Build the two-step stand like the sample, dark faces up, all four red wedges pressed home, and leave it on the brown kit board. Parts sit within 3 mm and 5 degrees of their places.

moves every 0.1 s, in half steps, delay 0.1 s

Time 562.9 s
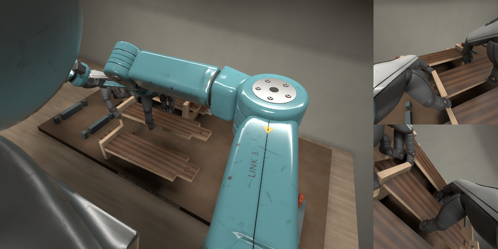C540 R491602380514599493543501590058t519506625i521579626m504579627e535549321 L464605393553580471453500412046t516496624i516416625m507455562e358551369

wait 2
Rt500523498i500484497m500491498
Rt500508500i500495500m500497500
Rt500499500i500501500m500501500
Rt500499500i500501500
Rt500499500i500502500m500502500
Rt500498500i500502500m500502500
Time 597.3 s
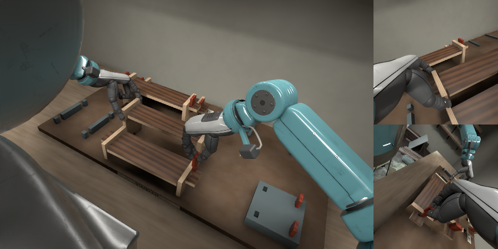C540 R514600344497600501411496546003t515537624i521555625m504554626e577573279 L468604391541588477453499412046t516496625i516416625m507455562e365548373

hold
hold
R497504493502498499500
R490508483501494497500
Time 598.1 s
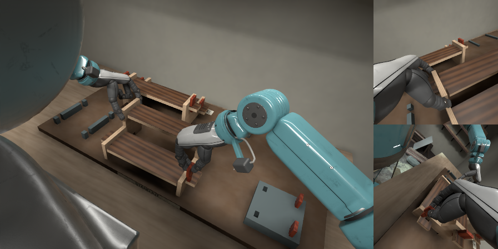C540 R511604337500600501409499541003t515537624i521555625m504554626e577574276 L468604391541588477453499412046t516496625i516416625m507455562e365548373

R494536496
R495532502499498498500
R494520505
R492508506
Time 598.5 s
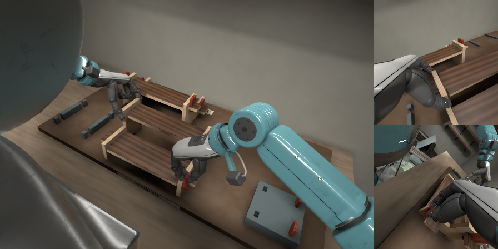C540 R509611337501600501408501539003t515537624i521555625m504554626e577577276 L468604391541588477453499412046t516496625i516416625m507455562e365548373

R492504506
R494502505
R495500504
R495500504
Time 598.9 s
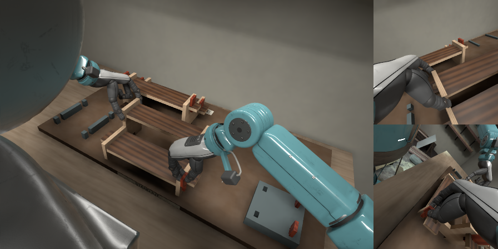C540 R508611338501600501408501540003t515537624i521555625m504554626e576578278 L468604391541588477453499412046t516496625i516416625m507455562e365548373

hold
hold
hold
R500500500
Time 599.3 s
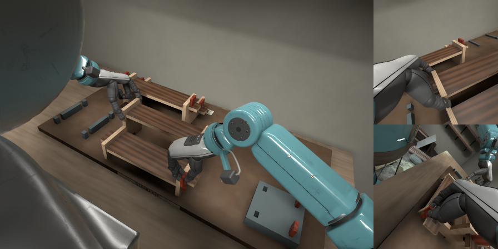C540 R508611338501600501408501540003t516537624i521555625m504554626e576578278 L468604391541589477453499412046t516496624i516416625m507455562e365548373

R502498499
R505494498
R507486497
R506476499
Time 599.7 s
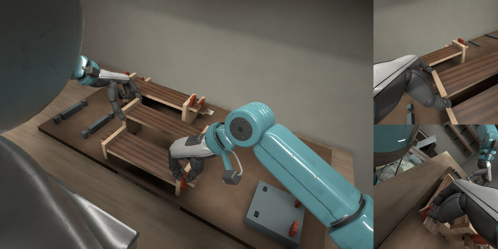C540 R509609337501600501408501539003t516537624i521555625m504554626e576577277 L468604391541588477453499412046t516496624i516416625m507455562e365548373

R505466502
R506466508502500504500e503480503
R510472517502502505500t500515494 L499510498499498503500
R516478526502502508500
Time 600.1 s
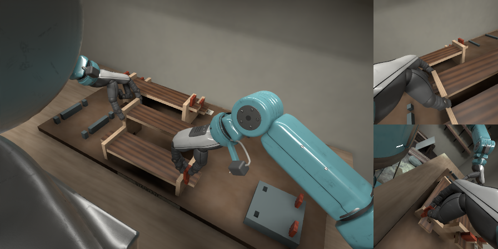C540 R510603339499600502408498540003t515537624i521555625m504554626e577573277 L468604391541589478453499412046t515496624i516415625m507455562e365548373

R518484529502502510500 L499512498500498500500
R513490525504502509500
R510496517
R505498511502500504500
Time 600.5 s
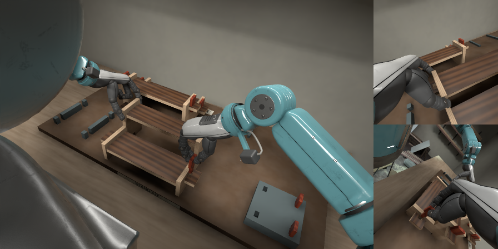C540 R513600344493600504409492541003t515537624i521555625m504554626e577574278 L468604391541588478454500411046t515496624i516415625m507455562e365548373

hold
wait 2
R500502500
R502504499
R502508499502498499500
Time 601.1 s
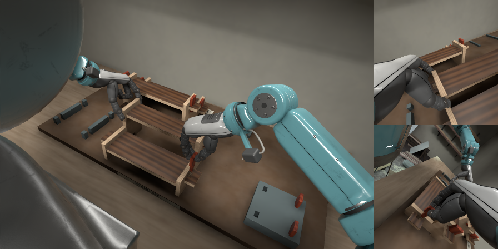C540 R513600344492600504409491541003t515537624i521555625m504554626e577574277 L468604391541588478454500411046t515496624i516415625m507455562e365548373

R502510499
R501512502
R499512503500498500500
R497512503t499514495i500491497
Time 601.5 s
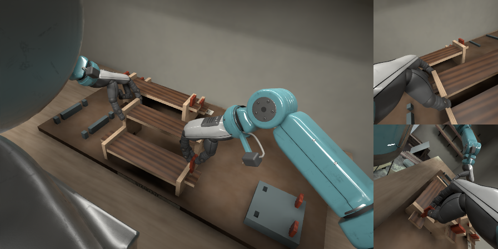C540 R513602344492600505409491540003t515537624i521555625m504554626e577575277 L468604391541588478454500411046t515496624i516415625m507455562e365548373

R496510502
R496510502
R499512503
R499512503
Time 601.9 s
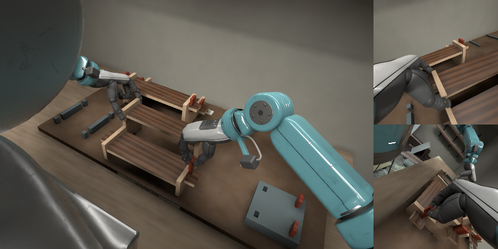C540 R513604344492600505408491539003t515537624i521555625m504554626e576577277 L468604391541588478454500411046t515496624i516415625m507455562e365548373

R498512501 Lt501470497
R498512501499500498500
R501512502498500496500
R501512502498500496500
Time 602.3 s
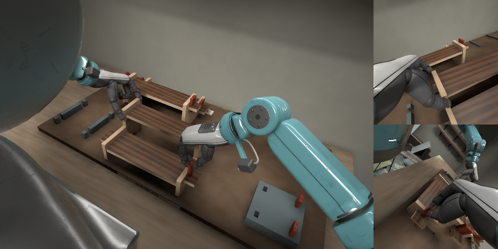C540 R513607344493600505408492539003t515537624i521555625m504554626e576577277 L468604391541588478454500411046t515496624i516415625m507455562e365548373

R499512503498500496500
R498512501
R498512501499500498500
R500512500
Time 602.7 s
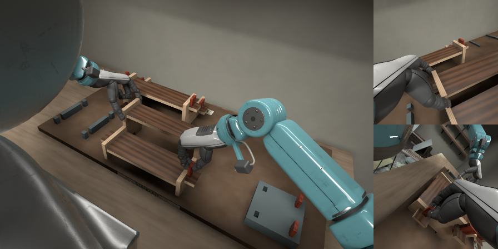C540 R512609345495600504408494539003t515537624i521555625m504554626e576578278 L468604391541588478454500411046t515496624i516415625m507455562e365548373

R501508502
R501506502
hold
hold
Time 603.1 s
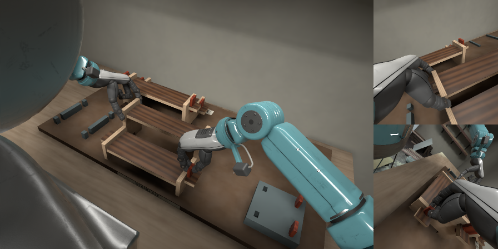C540 R512611345496600504408495539003t515537624i521555625m504554626e575579278 L468604391541588478454500411046t515496624i516415625m507455562e365548373

hold
L501500502500500500500
hold
hold
L500502500
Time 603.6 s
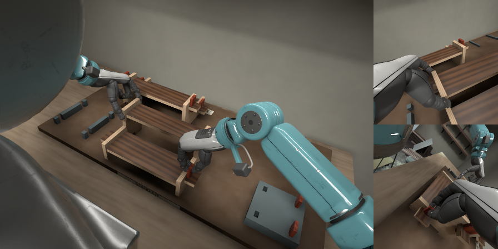C540 R512611345496600504408495539003t515537624i521555625m504554626e575579278 L468604391541588478454500411046t515496624i516415625m507455562e365548373

L500500500
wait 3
Lt503471497
Rt500507498i500495499m500497499 Lt501485500i501515499
Rt499500500i500499500m500499500 Lt499500500i500500501
Rt500499500i500501500m500501500 Lt500501500i500499500
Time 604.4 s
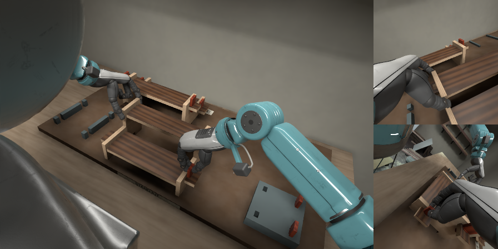C540 R512611345496600504408495539004t515536624i522555626m504555626e575579278 L468604391541588478454500411046t515496624i516415625m507455562e365548373

Rt500499500i500502500m500502500 Lt500501500i500499500
Rt500499499i500503499m500503499 Lt500502500i500499500
R500500500t500498500i500503500 Lt500502500i500498500
Rt500491500i500509500m500510500 Lt500508500i500489500m500501504
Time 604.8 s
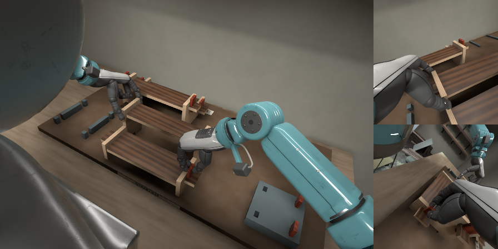C540 R513611345496600504408495539008t515534624i521558625m504557626e575579278 L468604391541588478454500411050t515499624i515412626m507455562e365548373

Rt500488500i500512500m500513500 Lt500512499i500486499m500502507
Rt500491500 Lt500508499m500501509
Lt500503500
Lm499500505
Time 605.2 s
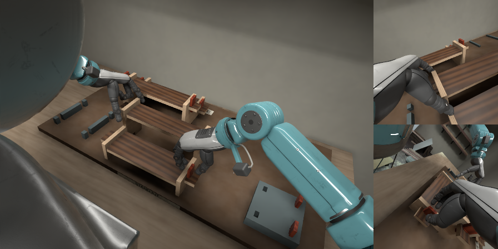C540 R513611345496600504408495539031t515524624i521569625m504569626e575579278 L468604391541588478454500411067t515509624i515399625m507457570e365548373

hold
Lm500500502
hold
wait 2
R500498500
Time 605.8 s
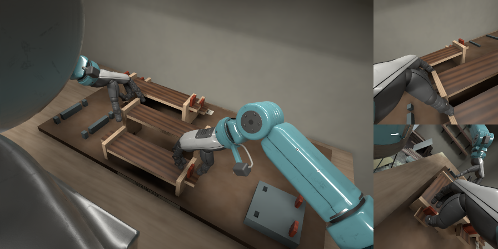C540 R513611345496600504408495539032t515523624i522570625m503570626e575579278 L468604391541588478454500411067t515509624i515398625m506457574e365548373

R500496500
R502490499
R502482499
R513476494 L500504500
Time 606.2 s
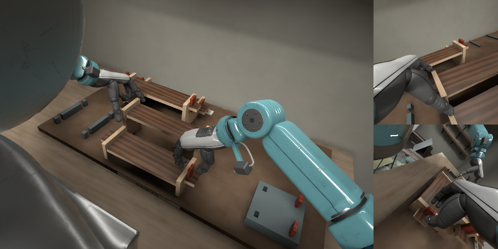C540 R513609345496600504408495539032t515523624i522570625m503570626e576578278 L468604391541588478454500411067t515509624i515398625m506457574e365548373

R530472484 L497510499499500503500
R555476471 L496506500
R578484460499502498500 L496494502
R595494448497504499500 L491482504
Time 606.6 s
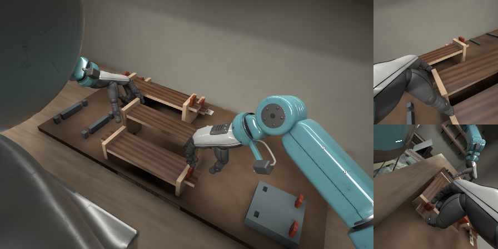C540 R524604339496600504408495540032t515523624i522570625m503570626e580574269 L467605391540589478454499411067t515509624i515398625m506457574e365548373

R605504441497506499500 L485474507
R610514437497506497500 L476468509
R611520436496508495500 L464462512
R608520438496508495500e502470418 L450458516
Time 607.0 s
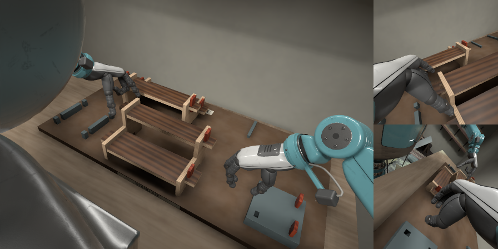C540 R547606325498600502410497544032t515523624i522570625m504570626e583571248 L462598393540589478454499411067t515509624i515398625m506457574e359547369

R602520440496508495500 L436456518
R587518449496508495500 L425454519500498500500
R568514460 L421454521
R546508475497504499500 L420454521
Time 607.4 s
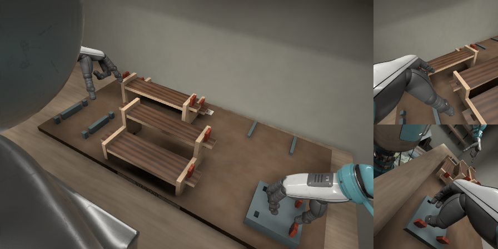C540 R566610314500600500413500549032t515523624i522570625m503570626e582566235 L447588397541589478455499411067t515509624i515398625m506457574e347550359

R523504487 L420454521
R507502497499500498500 L425458519
L435462517
R500500500 L450472512
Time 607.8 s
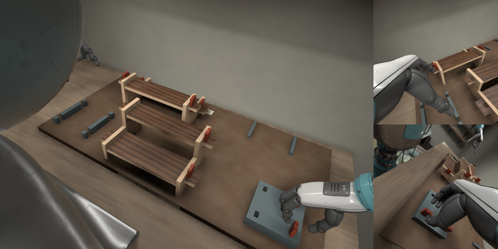C540 R570610312501600499413501550032t515523624i522570625m503570626e582565234 L431579401541589478455499411067t515509624i515398625m506457574e340554351

L467480509
L480490505
L492496502
hold
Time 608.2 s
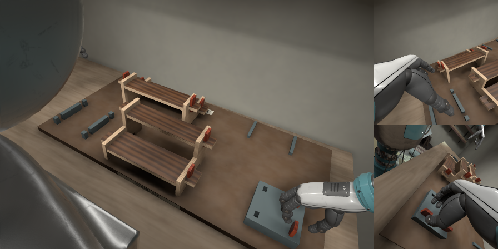C540 R570610312501600499413501550032t515523624i522570625m503570626e582565234 L426576402541589478454499411067t515509624i515398625m506457574e339554349

hold
hold
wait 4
R500510500t500505500i500495500m501494499
R500520500
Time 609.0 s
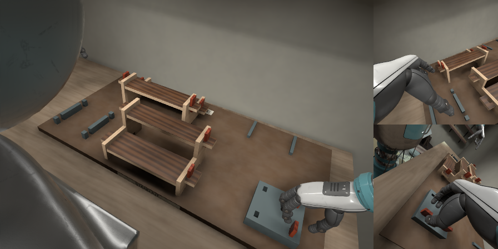C540 R570611312501600499413501550030t515524624i521569625m504569626e582565234 L426576402541589478454499411067t515509624i515398625m506457574e339554349

R500524500m500494500
R500522500t500503500i500495500m500496500
R500514500t500503500i500495500m500496500
Rt500503500i500495500m500495500
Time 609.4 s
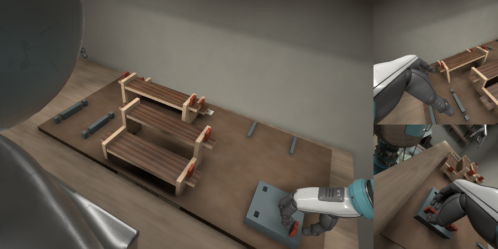C540 R570615312501600499413501550019t515529624i521563625m504562625e582566234 L426576402541589478454499411067t515509624i515398625m506457574e339554349

Rt500504500i500495500m500495500
Ri500495500m500495500
Rt500504500i500495500m500495500
Rt500504500i500495500m500495500
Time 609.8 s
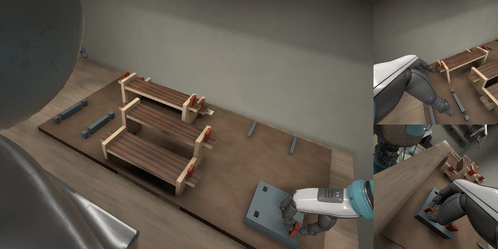C540 R570615312501600499413501550009t515533624i522557626m504557625e582566234 L426576402541589478454499411067t515509624i515398625m506457574e339554349

Rt500504500i500495500m500499500
Rt500504501i500498500m500501500
Rt500504498i499496498m500497498
Rt501510496i499493496m500494497
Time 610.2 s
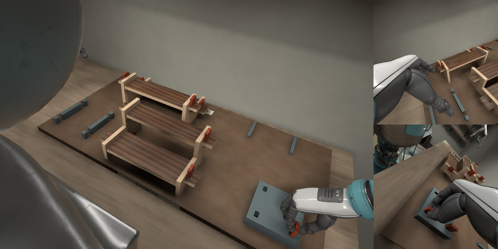C540 R570615312501600499413501550005t515535625i522555626m504556626e582566234 L426576402541589478454499411067t515509624i515398625m506457574e339554349

Rt502514494i499489495m500493497
hold
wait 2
R502494499
R500486500
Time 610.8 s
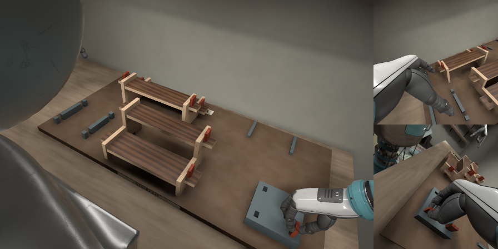C540 R569615312501600499413501550003t515536624i522554625m504555625e582566234 L426576402541589478454499411067t515509624i515398625m506457574e339554349

R496476502
R489468505
R472460515
R449458528
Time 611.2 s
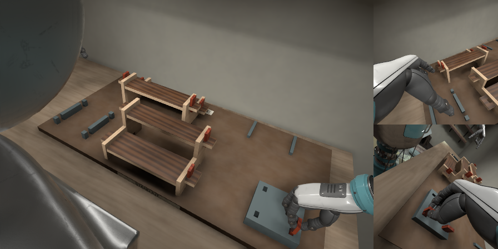C540 R568610313501600499413501550003t515536624i522554625m504554625e582565235 L426576402541589478454499411067t515509624i515398625m506457574e339554349

R423460539
R406462550e507508558
R395464554e505508574
R388464558e501510590
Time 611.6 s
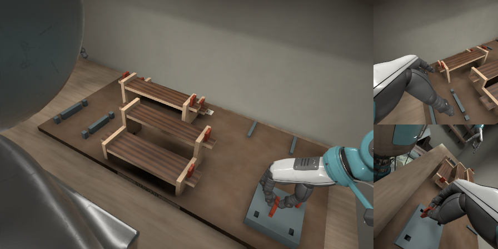C540 R551601322501600499413502550003t515536624i522554625m504554625e583567248 L426576402541589478454499411067t515509624i515398625m506457574e339555349

R387466560
R387468560
R386472559
R387478560
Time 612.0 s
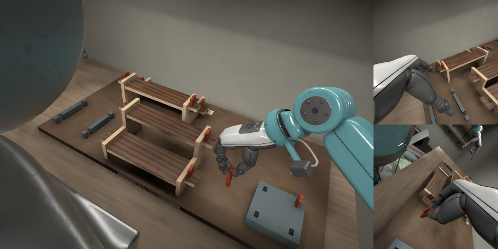C540 R526594335501600499413502549003t515536624i522554625m504554625e580569272 L426576402541589478454499411067t515509624i515398625m506457574e339555349

R386486563500500500500
R383494562e446488608
R383498562500498500500
R386500563 L500500500
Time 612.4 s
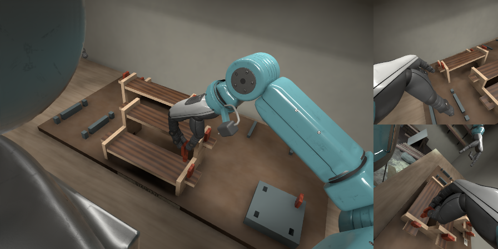C540 R501591349502600498413503549003t515536624i522554625m504554625e568567296 L426576403541589478454499411067t515509624i515398625m506457574e339555349

R385502566
R385500566502500499500
R388502562501498497500t500513496
R391504561
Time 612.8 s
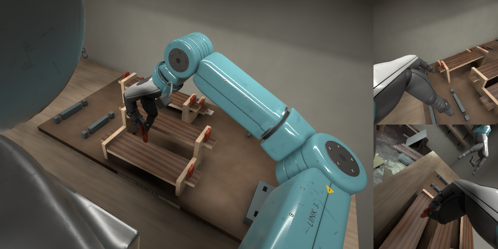C540 R476591363503600498412504548003t515536624i522554625m504554625e548564315 L426576403541589478454499411067t515509624i515398625m506457574e339555349

R407512551e415482545
R427522542e436474529
R454528530e461476516
R475530518e483486506
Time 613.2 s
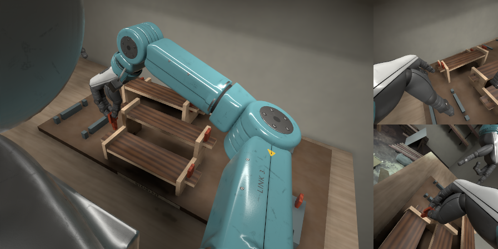C540 R457594373504600498412505547003t515536624i522554625m504554625e532559322 L426576403541589478454499411067t515509624i515398625m506457574e339554349

R493528508500500500500e495492502
R501520502e502496499
R503510501e504498498
hold
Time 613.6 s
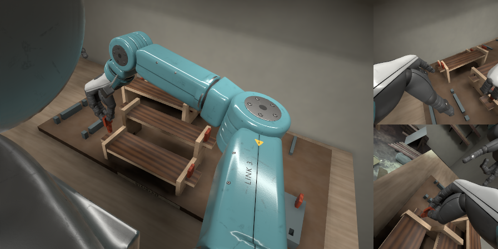C540 R455599374504600498412505547003t515536624i522554625m504554625e532558323 L426576403541589478454499411067t515509624i515398625m506457574e339554349

hold
hold
R500502500
R500504500503500501500e504494500
R500506500e511490495
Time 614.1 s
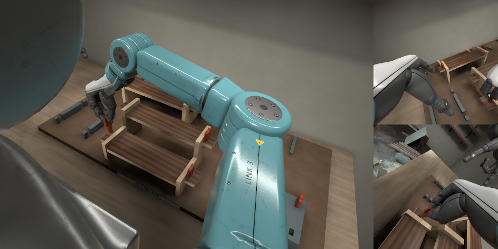C540 R455600374504600498412504547003t515536624i522554625m504554625e532557322 L426576402541589478454499411067t515509624i515398625m506457574e339555349

R502508499505502502500e508490498
R502510499e511494495
R504510498503500501500
R504510498
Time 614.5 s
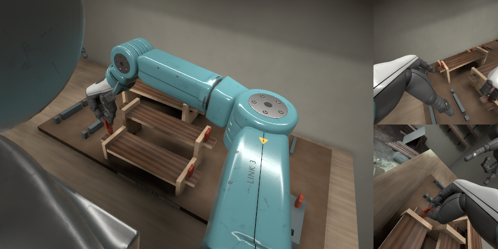C540 R455602374503600501412502548003t515536624i522554625m504554625e534556322 L426576402541589478454499411067t515509624i515398625m506457574e339554349

R504512498
R504510498
R502510499
R500512500
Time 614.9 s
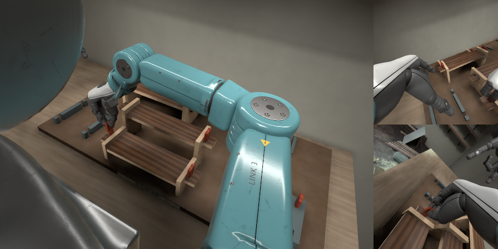C540 R456604374503600501412502548003t515536624i522554625m504554625e535558321 L426576403541589478454499411067t515509624i515398625m506457574e339555349

R500512500501500502500
R500510500t502514495
R502512499502500504500
R501512497e507520497
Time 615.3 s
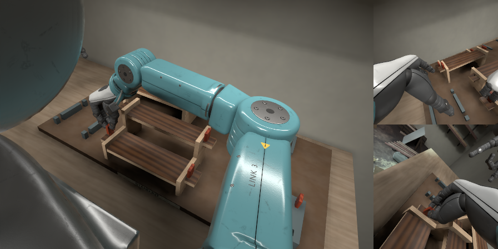C540 R456606374501600502412500548003t515536624i522554625m504554625e536560321 L426576403541589478454499411067t515509624i515398625m506457574e339555349

R501512497502500504500
R501510502
R501510502
R500510500
